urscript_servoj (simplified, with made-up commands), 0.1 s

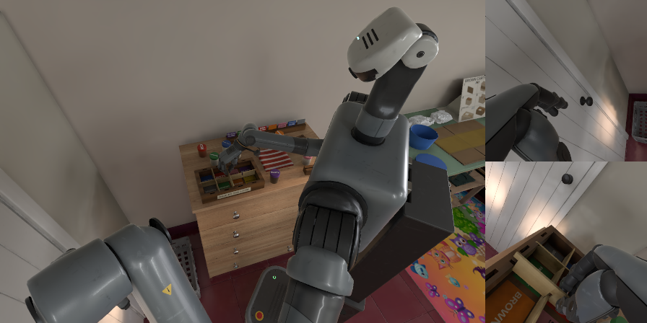R joints -1 27 -16 107 46 -61 -33, 504 -187 65, 5 4 -100, 64 77 6, 0, tips 16 39 123, 24 54 125, 6 53 124, -13 35 64. L joints -11 60 49 133 76 -101 17, 397 458 457, 0 0 -100, -100 0 0, 96, tips 17 13 122, 29 -106 123, 6 -107 125, -18 -107 121. Torso joints 927. Base. Camera 116 473 920, 30 -63 -72, -89 -45 2
right: servoj([-0.0155, 0.4631, -0.2808, 1.8611, 0.7953, -1.0727, -0.5817])
right: rq_move(255)
right: set_thumb([0.016, 0.039, 0.123])
right: set_index([0.024, 0.054, 0.125])
right: set_middle([0.006, 0.053, 0.124])
right: set_ring([-0.013, 0.035, 0.064])
left: servoj([-0.1884, 1.0532, 0.8511, 2.3173, 1.3234, -1.7582, 0.2951])
left: rq_move(0)
left: set_thumb([0.017, 0.013, 0.122])
left: set_index([0.029, -0.106, 0.123])
left: set_middle([0.006, -0.107, 0.125])
left: set_ring([-0.018, -0.107, 0.121])
set_torso([0.927])
set_base([0.000, 0.000, 0.0000])

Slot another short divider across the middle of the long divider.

right: servoj([-0.0197, 0.4597, -0.2853, 1.8521, 0.7930, -1.0579, -0.5906])
right: set_thumb([0.020, 0.062, 0.113])
right: set_index([0.023, 0.041, 0.119])
right: set_middle([0.006, 0.042, 0.118])
left: servoj([-0.1876, 1.0543, 0.8496, 2.3158, 1.3232, -1.7574, 0.2951])
